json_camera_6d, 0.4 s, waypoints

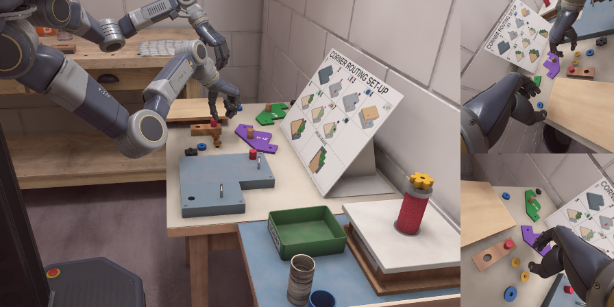R -23 -119 1195, -2 88 48, 82 -26 51, 31, tips 14 23 124, 23 70 125, 7 70 125, -10 41 66, -21 40 59. L -67 -306 1344, -2 87 49, -81 -30 51, 40, tips 15 -19 124, 21 -75 125, 4 -75 125, -12 -75 122, -28 -77 109. Base. Camera 572, 2 -87 -49
{"right": {"position": [-0.023, -0.119, 1.195], "rotation": [-0.571, -0.404, 0.715, 0.821, -0.264, 0.507], "gripper": 0.031, "thumb": [0.014, 0.023, 0.124], "index": [0.023, 0.070, 0.125], "middle": [0.007, 0.070, 0.125], "ring": [-0.010, 0.041, 0.066], "little": [-0.021, 0.040, 0.059]}, "left": {"position": [-0.067, -0.306, 1.344], "rotation": [-0.592, 0.383, -0.709, -0.806, -0.302, 0.510], "gripper": 0.040, "thumb": [0.015, -0.019, 0.124], "index": [0.021, -0.075, 0.125], "middle": [0.004, -0.075, 0.125], "ring": [-0.012, -0.075, 0.122], "little": [-0.028, -0.077, 0.109]}, "base": [0.000, 0.000, 0.000]}

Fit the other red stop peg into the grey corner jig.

{"right": {"position": [-0.052, -0.141, 1.245], "rotation": [-0.623, -0.388, 0.680, 0.782, -0.295, 0.549], "gripper": 0.032, "thumb": [0.014, 0.023, 0.124], "index": [0.023, 0.070, 0.125], "middle": [0.006, 0.070, 0.125], "ring": [-0.010, 0.040, 0.066], "little": [-0.021, 0.039, 0.060]}, "left": {"position": [-0.067, -0.306, 1.344], "rotation": [-0.592, 0.383, -0.709, -0.806, -0.302, 0.510], "gripper": 0.041, "thumb": [0.014, -0.019, 0.124], "index": [0.021, -0.074, 0.126], "middle": [0.004, -0.075, 0.125], "ring": [-0.012, -0.075, 0.122], "little": [-0.027, -0.077, 0.109]}, "base": [0.000, 0.000, 0.000]}
